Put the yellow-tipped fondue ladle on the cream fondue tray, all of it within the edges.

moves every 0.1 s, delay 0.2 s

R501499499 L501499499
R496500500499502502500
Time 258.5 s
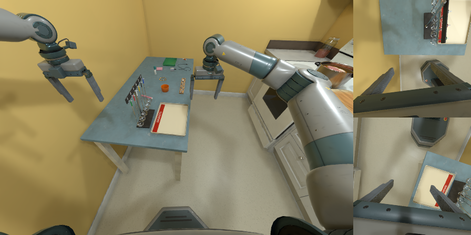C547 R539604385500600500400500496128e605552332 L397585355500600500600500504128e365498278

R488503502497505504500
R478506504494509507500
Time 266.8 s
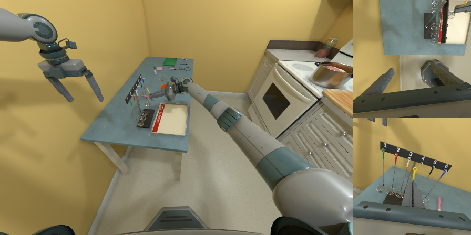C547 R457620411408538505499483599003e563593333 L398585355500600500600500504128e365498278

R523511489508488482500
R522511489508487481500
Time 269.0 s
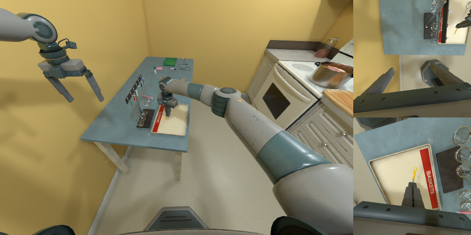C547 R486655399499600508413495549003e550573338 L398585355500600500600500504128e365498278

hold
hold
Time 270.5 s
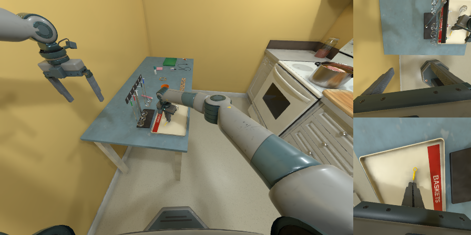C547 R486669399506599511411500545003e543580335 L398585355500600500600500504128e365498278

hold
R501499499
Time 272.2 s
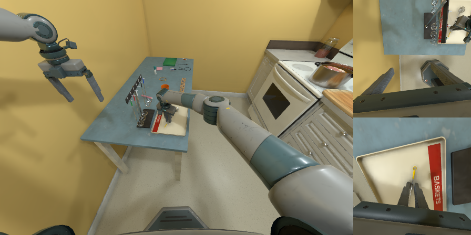C547 R486671400506599512411500545016e543581335 L398585355500600500600500504128e365498278

R501465497
R500456496500500500532
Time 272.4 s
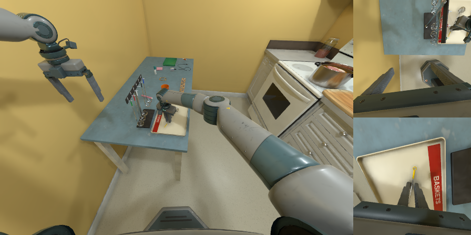C547 R486671400506599512411500545016e543580335 L398585355500600500600500504128e365498278

R499450495
R500449495500500500508
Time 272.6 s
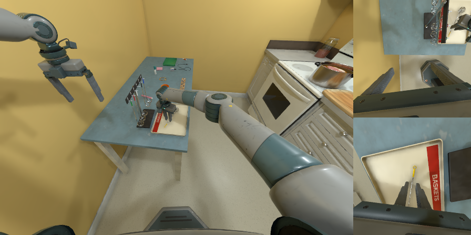C547 R486665399506599512411500545025e545578336 L398585355500600500600500504128e365498278

R500454496
R500463496
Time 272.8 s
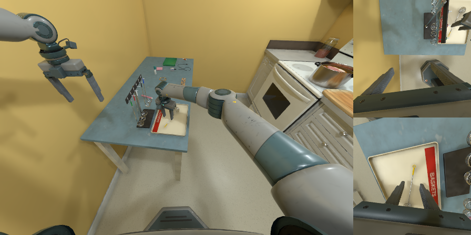C547 R486659399506599512411500545052e547573338 L398585355500600500600500504128e365498278

R500476497499500500500
hold
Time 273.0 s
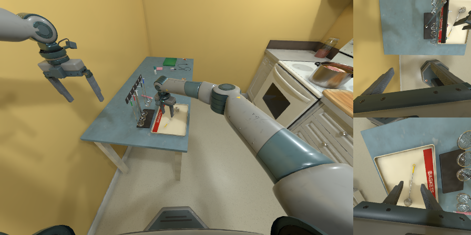C547 R486649398506599513411500545060e549568339 L398585355500600500600500504128e365498278

hold
hold
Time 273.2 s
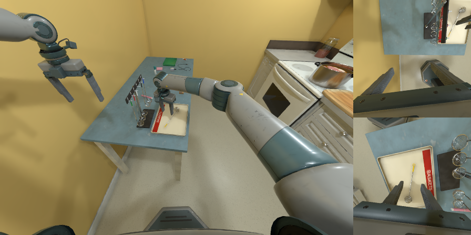C547 R486645398506599512411500545060e550565339 L398585355500600500600500504128e365498278

hold
hold
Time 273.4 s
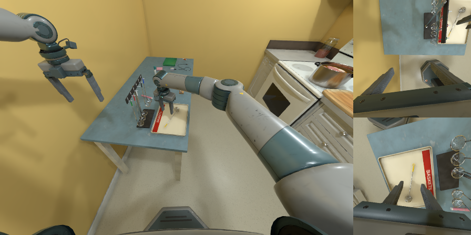C547 R485643398506599512411500545060e550565339 L398585355500600500600500504128e365498278

hold
hold
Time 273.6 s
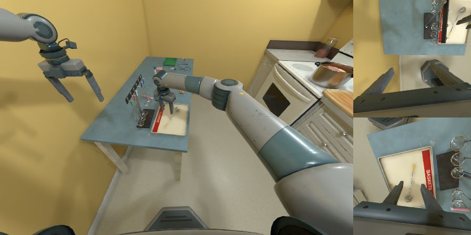C547 R485643398506599512411500545060e550565339 L398585355500600500600500504128e365498278

hold
hold
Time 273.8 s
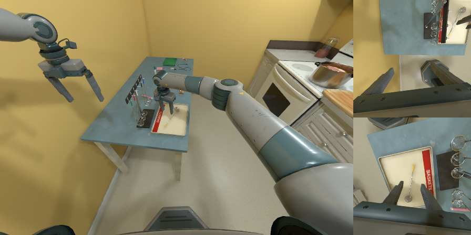C547 R485643398506599512411500545060e550565339 L398585355500600500600500504128e365498278

hold
hold
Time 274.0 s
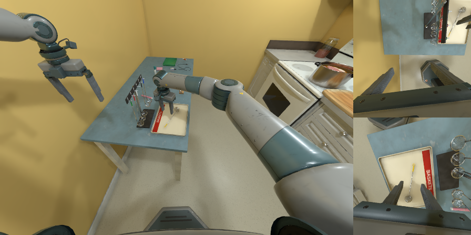C547 R485643398506599512411500545060e550565339 L398585355500600500600500504128e365498278

hold
hold
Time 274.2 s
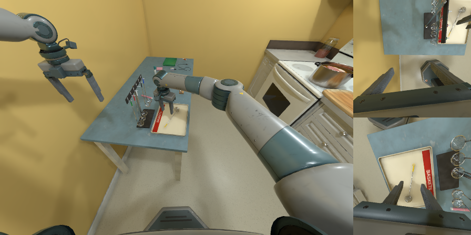C547 R485643398506599512411500545060e550565339 L398585355500600500600500504128e365498278

done
